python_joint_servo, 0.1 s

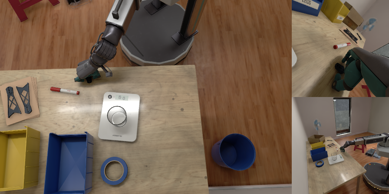R joints -32 85 118 -35 -62 61, 675 288 -1, 5 -2 -100, 94 -33 6, 21, tips 16 20 105, 16 76 106, 6 36 87, -9 31 78, -19 32 71. Torso joints 528. Camera 701 768 1003, -18 -23 -96, -79 61 0
arm.servo_j([-0.555, 1.478, 0.118, -0.606, -1.079, 1.072])
arm.gripper.move(0.021)
arm.move_thumb(0.016, 0.020, 0.105)
arm.move_index(0.016, 0.076, 0.106)
arm.move_middle(0.006, 0.036, 0.087)
arm.move_ring(-0.009, 0.031, 0.078)
arm.move_little(-0.019, 0.032, 0.071)
torso.move(0.528)

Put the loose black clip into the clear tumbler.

arm.servo_j([-0.555, 1.478, 0.118, -0.608, -1.078, 1.073])
arm.gripper.move(0.020)
arm.move_thumb(0.017, 0.022, 0.105)
arm.move_index(0.017, 0.074, 0.106)
arm.move_ring(-0.010, 0.031, 0.078)
arm.move_little(-0.018, 0.032, 0.071)
